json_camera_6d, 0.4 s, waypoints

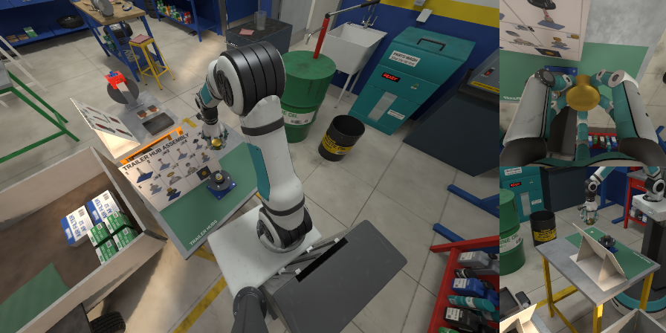R -169 -121 859, -1 54 84, 100 7 -4, 48, tips 0 -31 146, 30 -10 146, 19 26 146, -19 26 146, -30 -10 146. Base. Camera 894, 0 -55 -84
{"arm": {"position": [-0.169, -0.121, 0.859], "rotation": [0.080, -0.838, 0.540, 0.997, 0.071, -0.037], "gripper": 0.048, "thumb": [0.000, -0.031, 0.146], "index": [0.030, -0.010, 0.146], "middle": [0.019, 0.026, 0.146], "ring": [-0.019, 0.026, 0.146], "little": [-0.030, -0.010, 0.146]}, "base": [0.000, 0.000, 0.000]}

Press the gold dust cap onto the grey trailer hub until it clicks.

{"arm": {"position": [-0.168, 0.009, 0.835], "rotation": [0.080, -0.834, 0.547, 0.997, 0.071, -0.039], "gripper": 0.033, "thumb": [0.000, -0.008, 0.134], "index": [-0.002, 0.003, 0.127], "middle": [0.000, -0.002, 0.126], "ring": [0.001, -0.001, 0.128], "little": [0.001, 0.000, 0.128]}, "base": [0.000, 0.000, 0.000]}
